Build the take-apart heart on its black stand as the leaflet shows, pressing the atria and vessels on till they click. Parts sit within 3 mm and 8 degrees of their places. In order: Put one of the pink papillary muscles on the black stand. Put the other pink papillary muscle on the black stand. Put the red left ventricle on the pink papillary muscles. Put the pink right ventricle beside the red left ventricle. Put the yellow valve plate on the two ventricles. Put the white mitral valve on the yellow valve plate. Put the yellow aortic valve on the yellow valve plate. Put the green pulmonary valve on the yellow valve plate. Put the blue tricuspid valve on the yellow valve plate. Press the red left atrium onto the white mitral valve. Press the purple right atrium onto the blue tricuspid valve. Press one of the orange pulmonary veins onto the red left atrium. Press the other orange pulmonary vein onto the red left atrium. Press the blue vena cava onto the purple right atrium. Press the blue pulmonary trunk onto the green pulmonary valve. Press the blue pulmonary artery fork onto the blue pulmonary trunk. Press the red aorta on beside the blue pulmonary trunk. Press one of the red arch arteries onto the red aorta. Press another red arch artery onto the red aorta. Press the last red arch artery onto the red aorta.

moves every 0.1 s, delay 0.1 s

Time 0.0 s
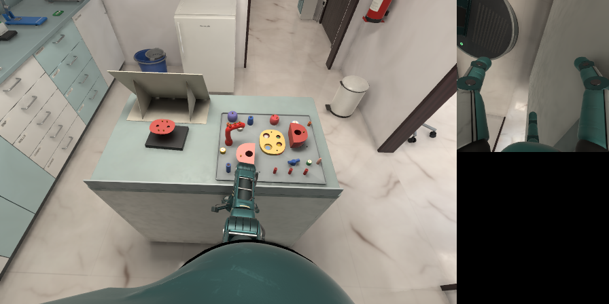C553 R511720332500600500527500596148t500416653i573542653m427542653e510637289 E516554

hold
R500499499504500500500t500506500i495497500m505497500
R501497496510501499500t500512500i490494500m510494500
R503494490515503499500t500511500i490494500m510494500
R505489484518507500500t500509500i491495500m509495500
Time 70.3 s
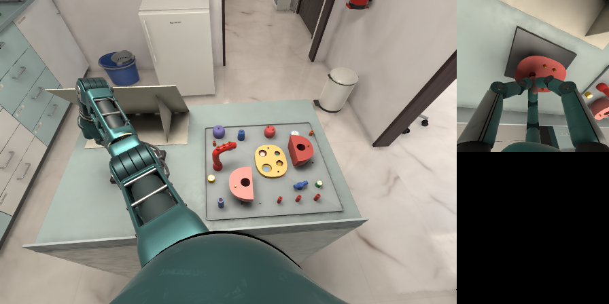C554 R408650361515599493598484488008t500490652i512507651m489506651e455598309 E495554

R500502500
hold
hold
R500502499
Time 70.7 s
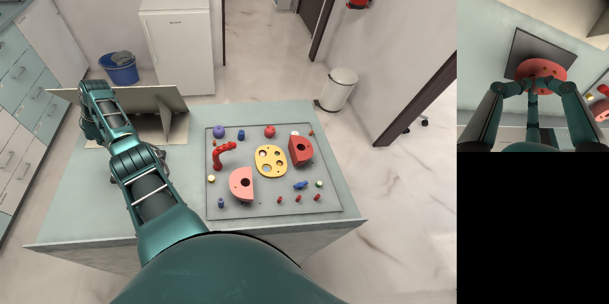C554 R408652361515599494598484488008t500490652i512507651m489506651e455597309 E495554

R500504499
R500504499
R500503500
R500503500
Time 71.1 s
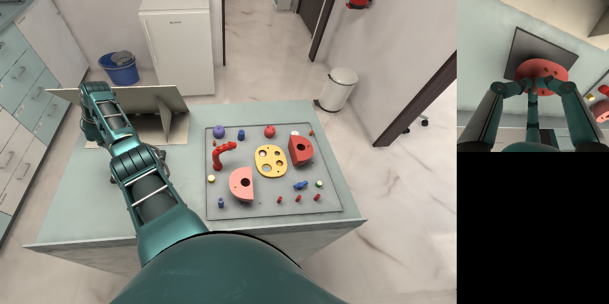C554 R408653361515599494598484488008t500490652i512507651m489506651e455598309 E495554

R500503500m516492490
Rm516492490
R500501500i482490487m516492490
Rm516492490
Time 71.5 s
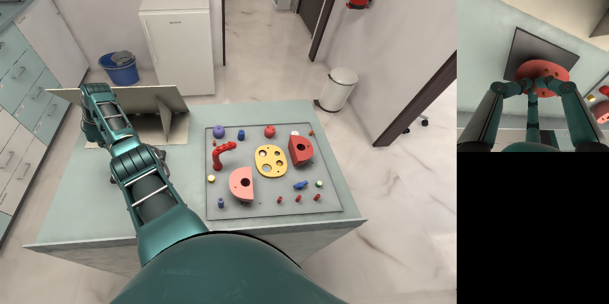C554 R408654361515599494598484488008t500490652i512507651m489506651e455598309 E495554

Ri482490488m516492491
Rm516492490
R500501500m516492490
R500502500m516492490
R500503500m516492490
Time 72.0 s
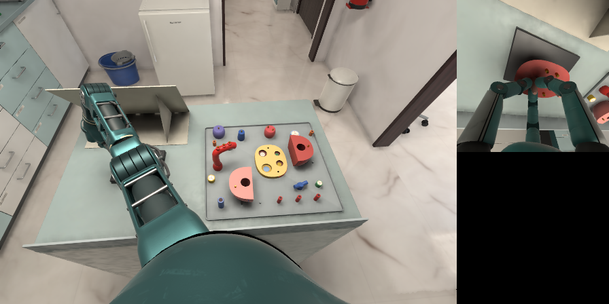C554 R408654361515599494598484488008t500490652i512507651m489506651e455598309 E495554

R501503500m516492490
Rm516492490
Rm516492490
R500501500m516492490
